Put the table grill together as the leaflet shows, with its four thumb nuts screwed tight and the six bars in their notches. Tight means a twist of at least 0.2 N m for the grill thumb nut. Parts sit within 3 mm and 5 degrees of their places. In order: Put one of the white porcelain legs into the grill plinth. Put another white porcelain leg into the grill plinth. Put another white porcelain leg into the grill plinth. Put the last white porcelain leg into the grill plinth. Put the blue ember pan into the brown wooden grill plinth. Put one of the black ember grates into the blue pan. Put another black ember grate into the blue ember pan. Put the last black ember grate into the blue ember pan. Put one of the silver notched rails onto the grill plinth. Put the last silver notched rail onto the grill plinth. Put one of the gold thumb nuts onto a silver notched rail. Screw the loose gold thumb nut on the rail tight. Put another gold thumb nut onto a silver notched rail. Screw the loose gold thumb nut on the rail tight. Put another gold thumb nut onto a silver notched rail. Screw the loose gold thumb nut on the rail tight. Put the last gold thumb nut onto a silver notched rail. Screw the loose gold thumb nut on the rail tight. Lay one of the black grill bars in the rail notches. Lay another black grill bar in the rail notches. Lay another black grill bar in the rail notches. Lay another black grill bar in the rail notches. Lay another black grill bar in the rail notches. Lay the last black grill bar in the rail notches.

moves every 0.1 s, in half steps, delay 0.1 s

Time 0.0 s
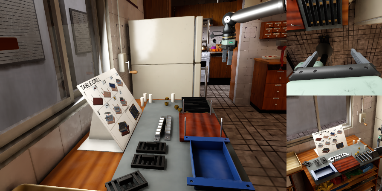C516 R619538518500600500517500599110e682473454

hold
B505500500
B517500500
B533500500
B546500500
B552500500
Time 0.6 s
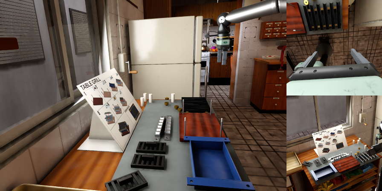C516 R609538520500600500517500599110e675473455

B552500500
B545500500
B534500500
B518500500
hold
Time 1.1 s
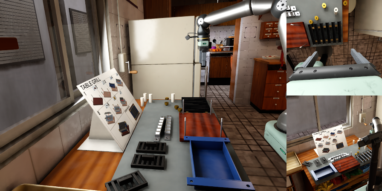C516 R585538524500600500517500599110e650473460

hold
hold
hold
hold
R489512504500500500460
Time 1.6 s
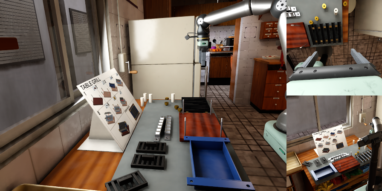C516 R585538524500600500517500599110e649473460

R474526508500500500460
R456544515500500500460
R445556517500500500472
R436564519
R436564521
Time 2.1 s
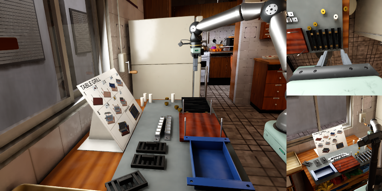C516 R574549527500600500517500599042e642477466

R436564521
R436566521
R436566521
R436564521
R438564521
